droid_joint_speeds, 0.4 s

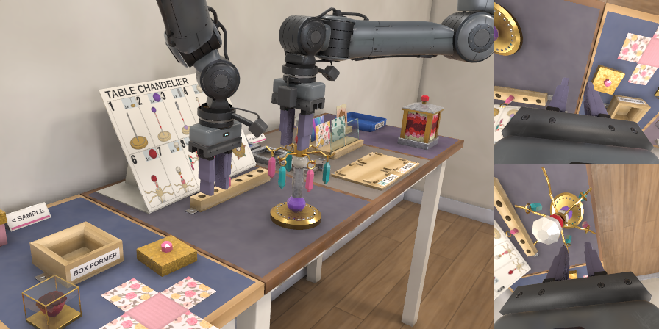R joints -2 -1 -45 95 -26 -95 -14, 277 63 201, 0 1 -100, -100 9 0, 31. L joints 45 42 -90 92 -55 -34 127, 356 219 132, 3 0 -100, 3 100 0, 31. Torso joints 786. Base. Camera -203 854 483, 57 -75 -34, -79 -61 3

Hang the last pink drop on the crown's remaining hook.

[-0.32, 0.33, -0.27, 0.54, -0.04, -0.11, 0.31, 0.67, 0.11, -0.55, 0.01, -0.45, -0.09, -0.05, 0.11, 0.67, 0.001, 0.000, 0.000, 0.000]
